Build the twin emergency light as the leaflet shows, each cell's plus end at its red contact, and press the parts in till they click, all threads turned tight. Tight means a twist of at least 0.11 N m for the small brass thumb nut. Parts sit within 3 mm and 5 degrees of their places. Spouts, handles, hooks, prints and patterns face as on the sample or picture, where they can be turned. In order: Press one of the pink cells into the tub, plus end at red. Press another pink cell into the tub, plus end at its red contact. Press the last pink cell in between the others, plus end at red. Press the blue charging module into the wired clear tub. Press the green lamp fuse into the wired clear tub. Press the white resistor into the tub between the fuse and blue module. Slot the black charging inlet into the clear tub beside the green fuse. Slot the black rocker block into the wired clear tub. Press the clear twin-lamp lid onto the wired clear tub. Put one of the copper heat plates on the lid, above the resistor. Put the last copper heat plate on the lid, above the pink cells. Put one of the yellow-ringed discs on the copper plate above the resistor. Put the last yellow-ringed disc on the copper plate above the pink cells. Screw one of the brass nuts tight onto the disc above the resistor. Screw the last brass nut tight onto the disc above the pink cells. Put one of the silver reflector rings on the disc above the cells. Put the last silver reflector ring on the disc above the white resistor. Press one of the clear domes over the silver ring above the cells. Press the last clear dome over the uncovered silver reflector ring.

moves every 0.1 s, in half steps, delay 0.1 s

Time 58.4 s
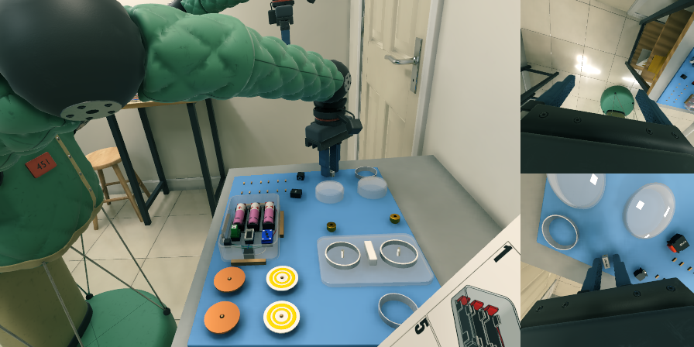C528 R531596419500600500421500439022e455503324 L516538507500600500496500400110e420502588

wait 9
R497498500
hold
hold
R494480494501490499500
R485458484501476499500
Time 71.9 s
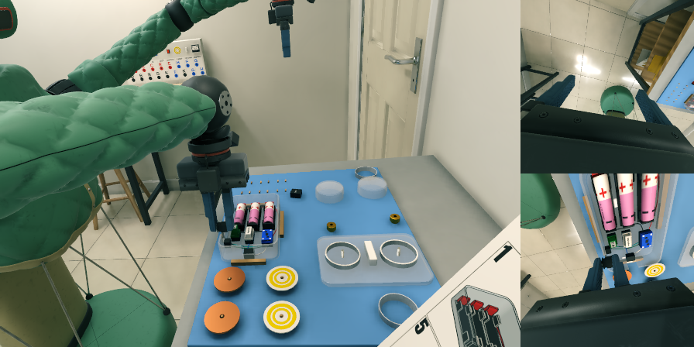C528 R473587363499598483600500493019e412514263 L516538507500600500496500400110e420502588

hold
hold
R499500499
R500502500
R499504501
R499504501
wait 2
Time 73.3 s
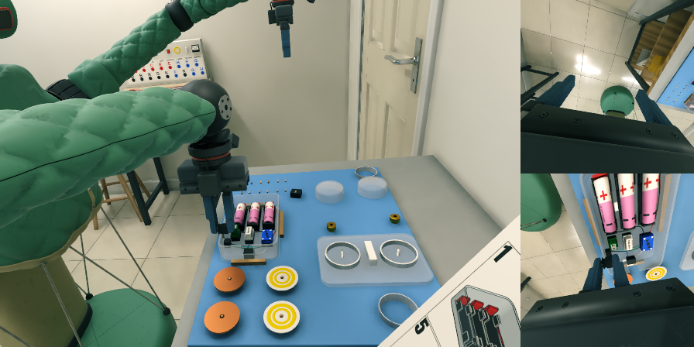C528 R473588363499599490600500493019e410517261 L516538507500600500496500400110e420502588

R499500499523500498500
hold
hold
R499498501500500500500
hold
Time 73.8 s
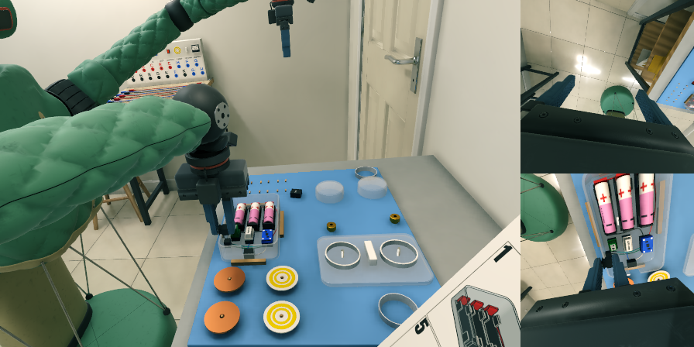C528 R473588363500600500600500493019e406521257 L516538507500600500496500400110e420502588

hold
R499506499
R497516500
R497518500
R497514500
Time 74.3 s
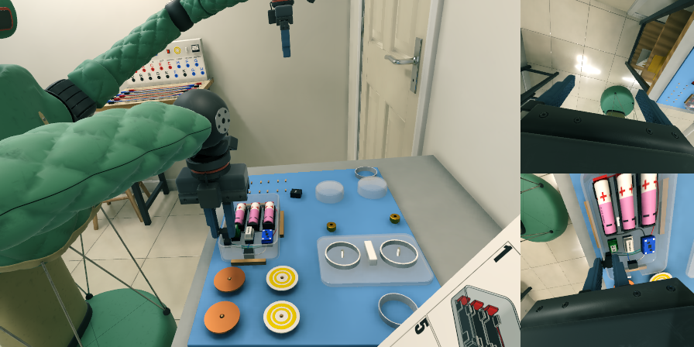C528 R473591363500600500600500493019e407522257 L516538507500600500496500400110e420502588

R499512499
R497512500
R497512500e510500507
R497516500
R499516499
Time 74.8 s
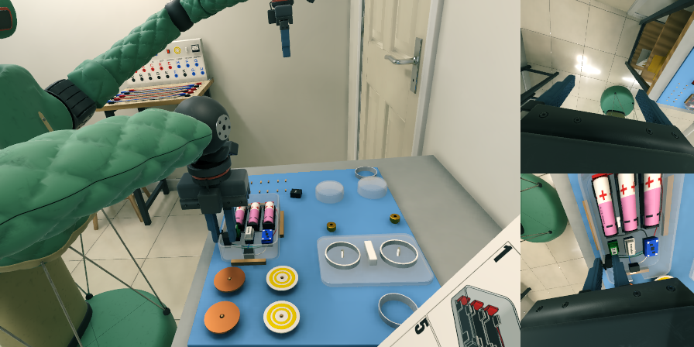C528 R473593363500600500600500493019e407522257 L516537507500600500496500400110e420502588

hold
hold
R499506499
R499498499500500500510
R499498499500500500507
hold
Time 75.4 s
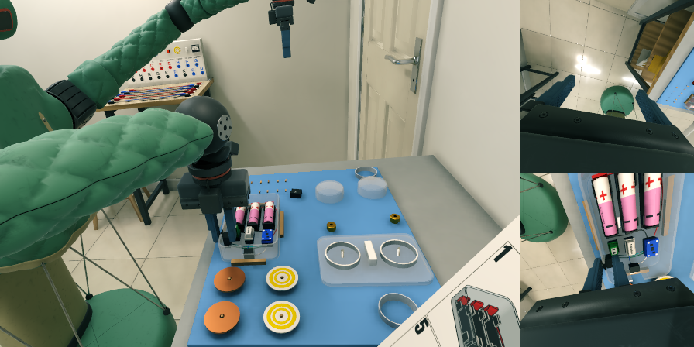C528 R473593363499600500600501493025e407522257 L516538507500600500496500400110e420503588

R497496500
R497492500
R497478500
R497464500500500500508
R499462501
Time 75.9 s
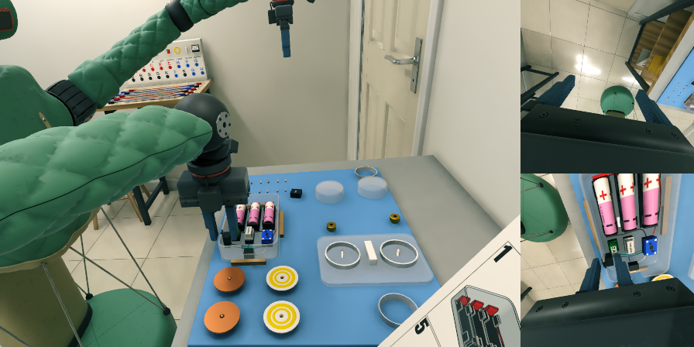C528 R473590363499600500600501493026e406521257 L516537507500600500496500400110e420503588

R501472504501496499500
R512486513500480500500
R529494530500460500500e547490532
R556498560499438499500e579488557
R580498584499420499500e605488582
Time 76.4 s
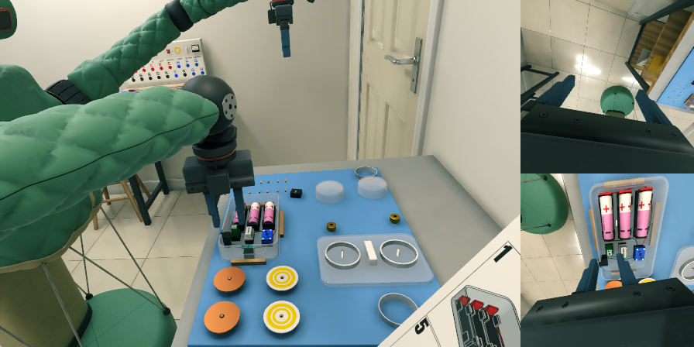C528 R479586369500600500598500520034e414518262 L516537507500600500496500400110e420502588

R592502597500412500500e613498594
R594502599500410500500e610504599
R592502600501410499500e605512602
R585502593501412499500e594516599
R567502571501426499500
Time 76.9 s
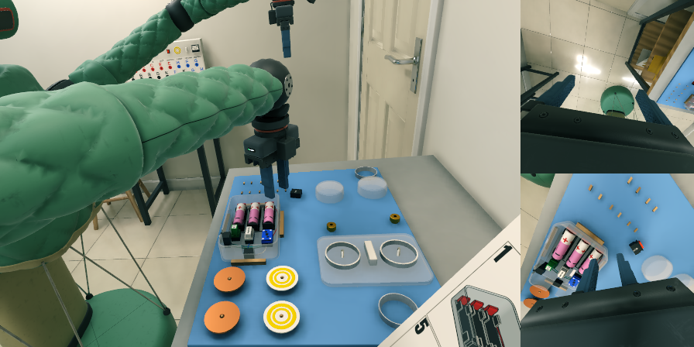C528 R503587394499600500555501583034e439518286 L516538507500600500496500400110e420502588

R545502545501444499500
R521502519501468499500
R504504504
hold
hold
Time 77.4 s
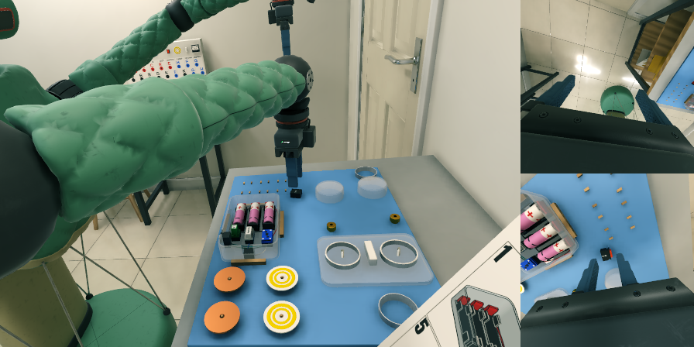C528 R509589401500600500531500595034e444521293 L516537507500600500496500400110e420502588

hold
hold
R499514499
R497530497500502500500
R497538497
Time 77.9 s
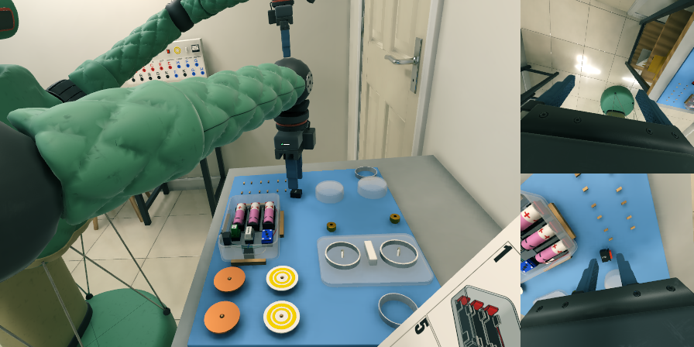C528 R509592401500600500532500595034e445522293 L516538507500600500496500400110e420502588

R499530499
R499518499
R497508497501500499466
R497500497
hold
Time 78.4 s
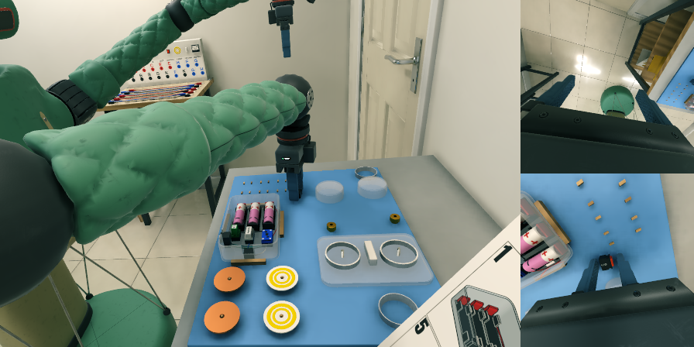C528 R509597401500600500532500595034e445525292 L516538507500600500496500400110e420502588

R499498499
hold
hold
hold
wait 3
R496478496500510500500e503488509
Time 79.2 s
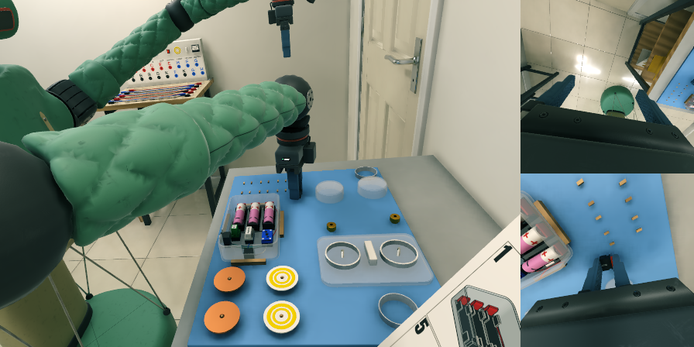C528 R509597401500600500532500595020e445525292 L516538507500600500496500400110e420502588

R492456488499526499500
R484440471497560497500
R474440450497594497500
R466458433497614497500e457468461
R461480424494620497500e456472459
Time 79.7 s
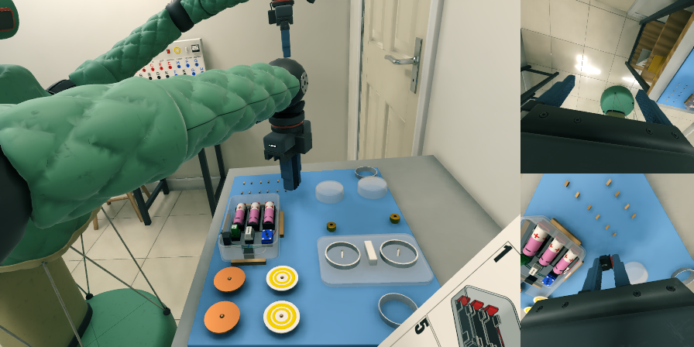C528 R506586394501600498573500568020e437516286 L516538507500600500496500400110e420502588

R458494421493622498500e457480461
R460498423494622500500e457488461
R457500422494622500500e456492459
R458498424493620501500e459490465
R455498424493622504500e456494462
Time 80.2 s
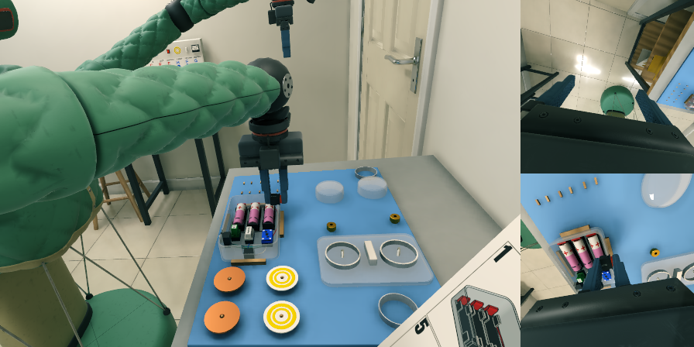C528 R496585374498600493595500469020e424511274 L516538507500600500496500400110e420502588

R457502425494622506500e453502459
R457504428497620506500e452510458
R461502432497618506500e450508459
R470500448498600504500e460506469
R477500467498578504500
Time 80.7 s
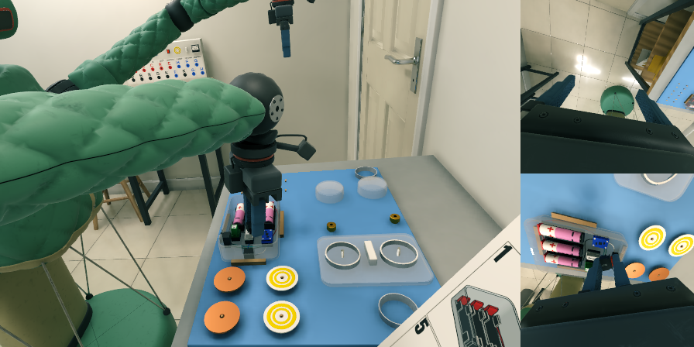C528 R487586358488599497529500404020e412511264 L516538507500600500496500400110e420502588

R489498486499542501500
hold
hold
hold
R497498500500500500500
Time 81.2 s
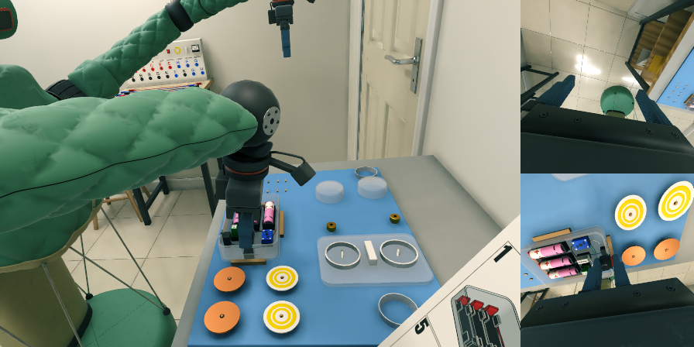C528 R484586353486599501493500400020e407512260 L516538507500600500496500400110e420503588

hold
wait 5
R497500500
R497504500
R499506499
R500504500
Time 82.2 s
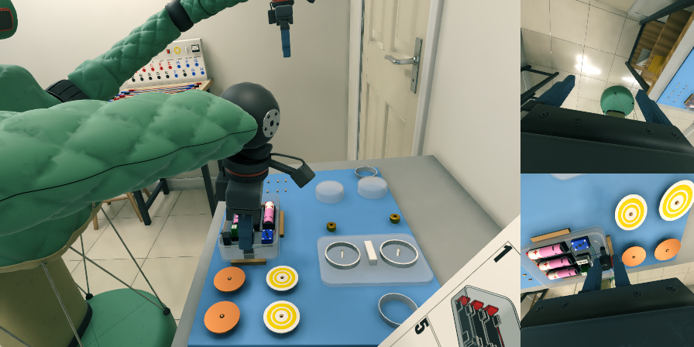C528 R484587353486599501493500400020e407512260 L516538507500600500496500400110e420503588

R499500499
hold
R499496501
R500498503
R501498501500500497500
R501500499500500494500
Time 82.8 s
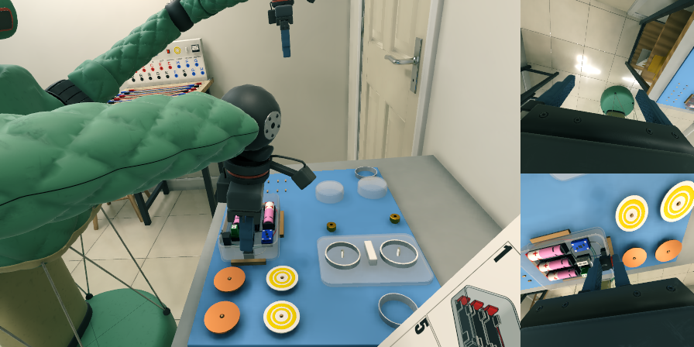C528 R484588353486599501493500400020e407513260 L516537507500600500496500400110e420503588

R501500499500500483500
R500500500498500474500
R497500500499500479500
R497500500
hold
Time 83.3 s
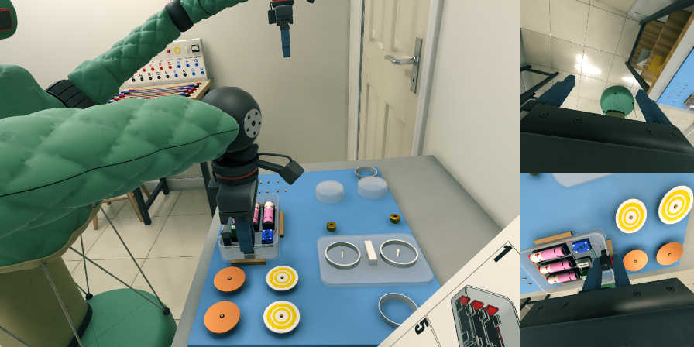C528 R484588353500600500493500400020e403514257 L516537507500600500496500400110e420503588

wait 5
R499496501
hold
hold
hold
R497506500
